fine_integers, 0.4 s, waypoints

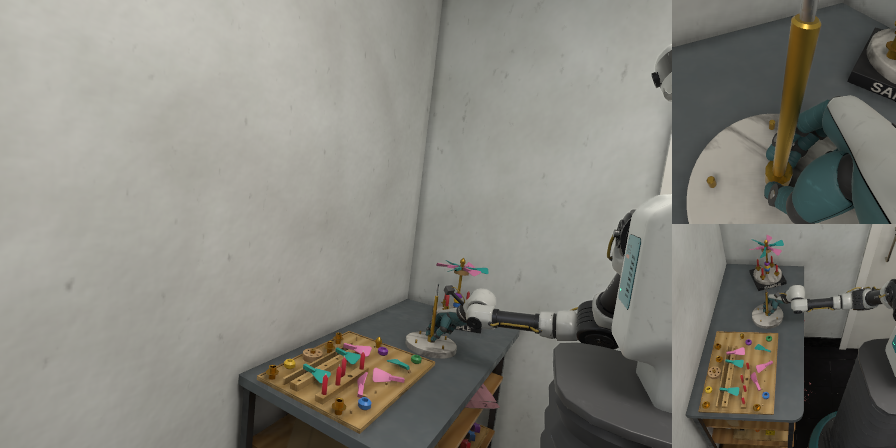R 472 -564 39, 45 23 -87, 45 -89 0, 17, tips 14 30 124, 26 61 125, 6 63 125, -10 42 56, -22 42 51. Base. Camera 205 742 545, 46 -88 -12, -88 -47 9
47235,-56447,3934,-28436,-6842,-7613,1704,1387,3013,12387,2606,6112,12547,607,6321,12519,-1015,4245,5576,-2195,4180,5098,0,0,0

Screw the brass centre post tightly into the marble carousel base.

47195,-56439,3955,-28431,-6820,-7617,3402,1415,2195,12403,2548,7237,12522,606,7220,12536,-1005,4066,6015,-2119,3937,5424,-1,1,0
